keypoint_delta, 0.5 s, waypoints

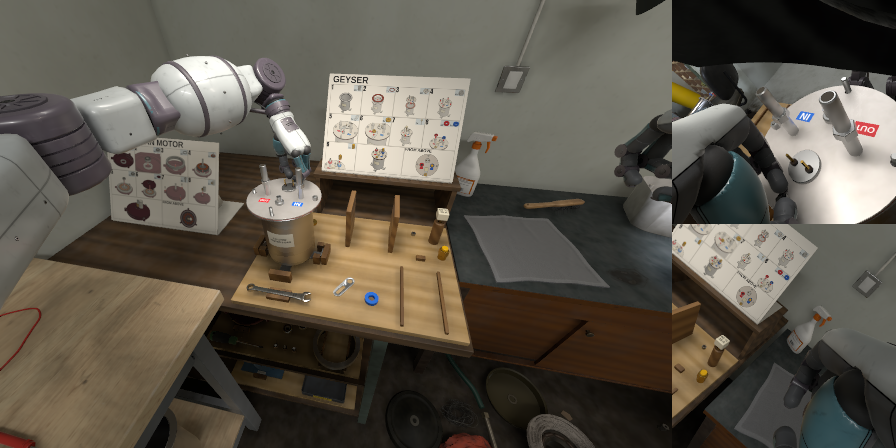R 472 211 329, -1 100 0, -1 0 100, 11, tips 24 36 133, 26 80 136, 9 54 93. L -112 356 620, 1 100 0, -70 0 71, 2, tips 27 -40 134, 27 -68 135, 9 -55 78. Base. Head 11 40. Camera 582, 0 64 77, 100 0 0

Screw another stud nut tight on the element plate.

R501500500499501496499501505t500500500m500500499 L500500500498500503504500496t500502500i500498500m500500500
